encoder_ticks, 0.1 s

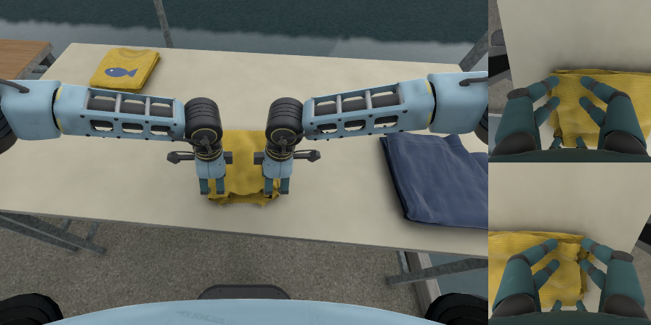R joints 94 29 -114 108 -94 68 78, 406 -75 43, 0 0 -100, -100 -3 0, 33, tips 19 -25 131, 19 24 131, -19 24 131, -19 -24 131. L joints 91 30 -111 108 -96 71 80, 404 74 45, 0 0 -100, 100 2 0, 29, tips 19 23 131, 19 -23 131, -19 -23 131, -19 23 131. Torso joints 687. Base. Head 0 57. Camera 123 0 574, 54 0 -84, 0 -100 0
3120,2373,747,3276,983,2819,2930,33,19,-25,131,19,24,131,-19,24,131,-19,-24,131,3082,2387,790,3279,959,2853,2961,29,19,23,131,19,-23,131,-19,-23,131,-19,23,131,687,0,0,2048,2047,2699

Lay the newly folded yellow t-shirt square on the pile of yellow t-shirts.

3101,2361,737,3260,967,2804,2934,33,19,-24,131,19,25,131,-19,25,131,-19,-25,131,3076,2372,767,3265,949,2828,2966,30,19,23,132,19,-23,131,-19,-23,132,-19,23,132,685,0,0,2048,2047,2699
